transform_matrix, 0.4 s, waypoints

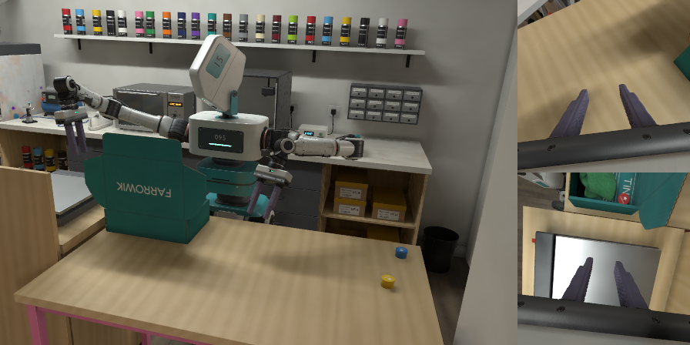R 416 -489 282, 0 14 -99, 100 2 0, 40. L 457 264 154, 56 -19 -81, -32 -95 0, 57. Base. Camera 1747 619 747, -91 -25 -32, -28 96 4
right matrix: -0.024 1.000 -0.004 0.416 0.989 0.024 0.144 -0.489 0.144 -0.001 -0.990 0.282; gripper: 0.040
left matrix: 0.768 -0.316 0.557 0.457 -0.255 -0.949 -0.187 0.264 0.588 0.001 -0.809 0.154; gripper: 0.057
base: 0.000 0.000 0.000

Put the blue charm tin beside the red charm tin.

right matrix: -0.024 1.000 -0.004 0.416 0.989 0.024 0.143 -0.488 0.143 0.000 -0.990 0.282
left matrix: 0.800 0.123 0.587 0.447 0.094 -0.992 0.079 0.388 0.592 -0.008 -0.806 0.142
